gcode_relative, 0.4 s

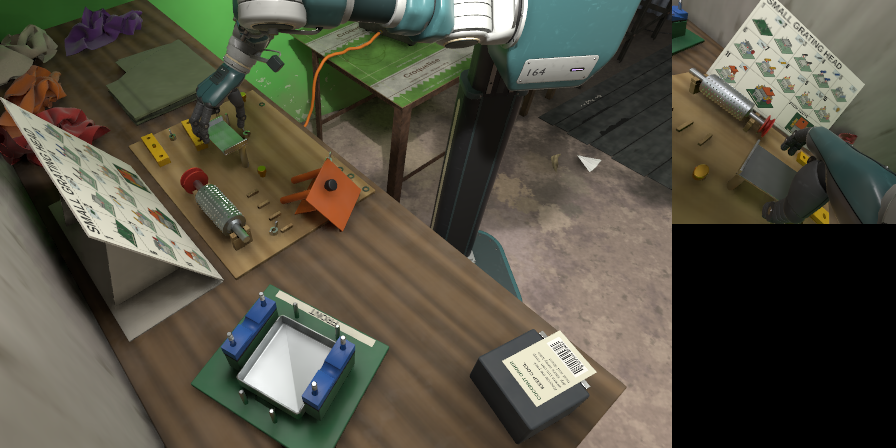R -7 -636 897, 8 -10 -99, 58 -81 13, 76, tips 15 2 124, 23 92 126, 6 92 125, -10 40 66, -21 39 59. Base. Camera 837 -439 1556, -64 4 -77, 8 100 -2

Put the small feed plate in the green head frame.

G91 G1 X1.7 Y-1.4 Z0.3 A0.1 B0.0 C-0.1 S75.5
